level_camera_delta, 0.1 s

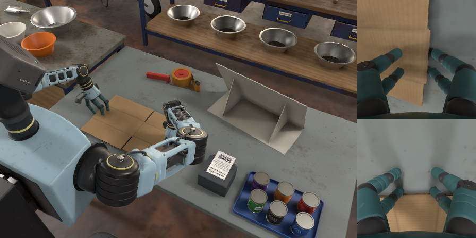R -24 1044 817, 3 100 -2, -51 0 -86, 45, tips 19 -31 131, 19 31 131, -19 31 131, -19 -30 131. L -393 1034 1031, 29 94 -17, -81 33 48, 44, tips 18 30 131, 19 -30 131, -19 -30 131, -19 30 131. Base. Camera 1839, -1 73 68, 100 1 0

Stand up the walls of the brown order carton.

R497502502499500499501t500500500i500500500m500502501r500500500 L506498497499500499502t500501500i500499501m500499501r500501500 B500500500
